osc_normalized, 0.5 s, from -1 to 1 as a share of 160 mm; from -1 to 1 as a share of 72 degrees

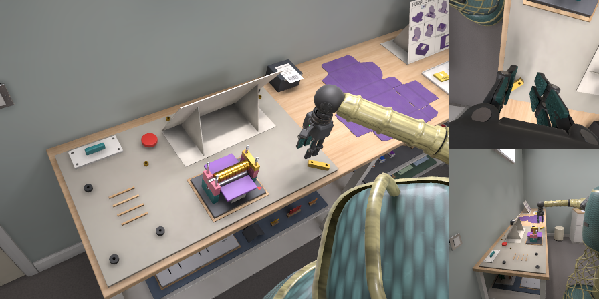R 487 -557 145, 0 0 -100, 97 -24 0, 36. Base. Camera 130 248 1097, 43 -46 -78, -65 -76 10

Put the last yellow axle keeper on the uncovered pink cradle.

[-0.114, -0.246, -0.193, -0.002, 0.001, -0.278, 0.35, 0.000, 0.000, 0.000]
